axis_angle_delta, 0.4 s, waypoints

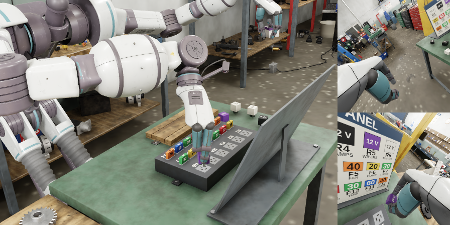R 797 -133 122, 1 0 -100, 61 -79 0, 12, tips 22 34 153, 23 77 155, 9 56 79. L 604 722 218, 0 0 -100, -100 4 0, 8, tips 21 -38 153, 24 -78 155, 9 -55 92. Base. Camera 1239 -842 620, -55 72 -42, 81 59 -5

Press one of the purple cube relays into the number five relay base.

right position: -1.1 4.9 0.2; rotation: -0.02 0.01 -1.00 21.2; gripper: 0.0; thumb: 0.2 1.6 -0.5; index: 0.2 -1.6 -0.5; middle: 0.0 0.0 0.0
left position: 0.0 0.0 0.0; rotation: -0.67 -0.74 -0.07 0.1; gripper: 0.7; thumb: 0.0 0.0 -0.1; index: 0.0 0.0 0.0; middle: 0.0 0.0 -0.1
base: 0.0 0.0 0.0
